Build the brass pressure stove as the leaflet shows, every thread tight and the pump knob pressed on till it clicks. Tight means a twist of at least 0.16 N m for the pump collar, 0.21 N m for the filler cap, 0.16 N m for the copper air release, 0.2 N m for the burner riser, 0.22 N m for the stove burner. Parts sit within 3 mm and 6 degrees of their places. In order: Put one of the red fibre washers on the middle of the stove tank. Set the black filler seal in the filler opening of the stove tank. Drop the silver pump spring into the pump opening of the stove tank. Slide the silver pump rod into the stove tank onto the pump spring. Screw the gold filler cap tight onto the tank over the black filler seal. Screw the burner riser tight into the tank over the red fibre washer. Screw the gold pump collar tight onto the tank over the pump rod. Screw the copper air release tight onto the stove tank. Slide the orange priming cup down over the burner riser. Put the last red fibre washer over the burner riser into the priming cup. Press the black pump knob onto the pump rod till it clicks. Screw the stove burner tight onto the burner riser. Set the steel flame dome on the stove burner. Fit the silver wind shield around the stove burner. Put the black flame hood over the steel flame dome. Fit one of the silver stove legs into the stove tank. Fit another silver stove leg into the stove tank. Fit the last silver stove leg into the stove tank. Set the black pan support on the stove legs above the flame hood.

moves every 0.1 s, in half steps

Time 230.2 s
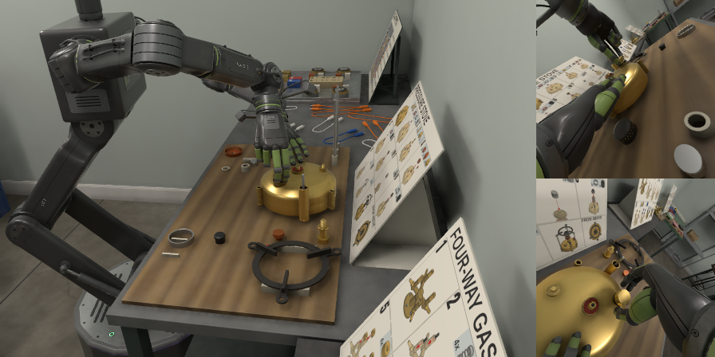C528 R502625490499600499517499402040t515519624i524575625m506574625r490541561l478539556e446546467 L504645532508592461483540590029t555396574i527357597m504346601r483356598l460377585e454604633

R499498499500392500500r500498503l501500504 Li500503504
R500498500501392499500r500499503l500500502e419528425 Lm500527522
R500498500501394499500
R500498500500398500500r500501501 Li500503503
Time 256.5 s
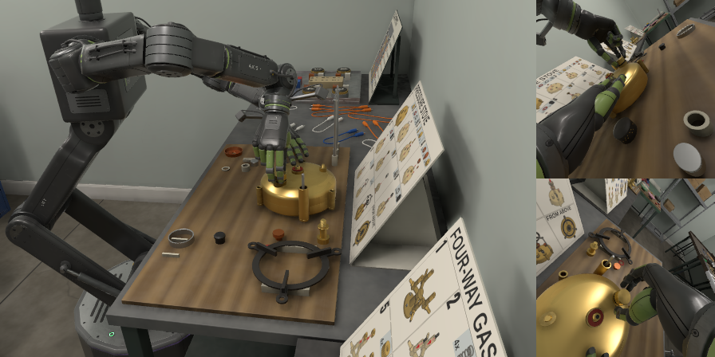C528 R502626490500600499483499401040t515520624i524574625m506574625r490541560l478540554e452548474 L504645533508592461483540590030t555396574i527356596m504346601r482355597l460377585e454604634

R499500501500392500500r500499503l501498504 Lm500529523
R499500501500392500500r500500502l501498503e440514426 Li500503503r500500501
R497498500500392500500r500500502l501499503 Lr501501501
R499498499500394500500r500500502e422524425
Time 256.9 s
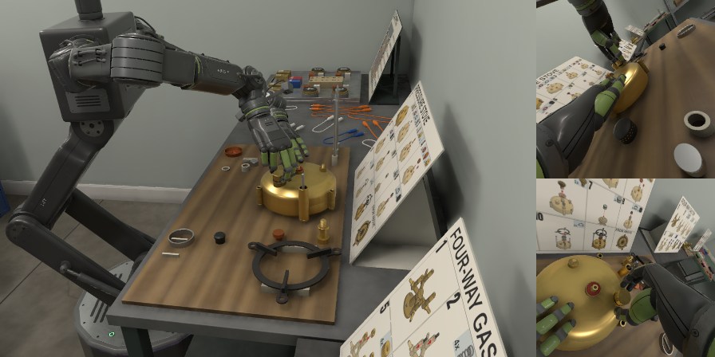C528 R502626490500600499551499414040t515519624i524574625m506574625r490540563l479538557e440549459 L504645533508592461483540590030t555396574i527357597m504346601r482355598l460377585e454604633

R500500500500394500500r500500502
R500500500501394499500r500500502l500500501
R501498499501394499500l500500501
R501498499501408499500 Lr500500499
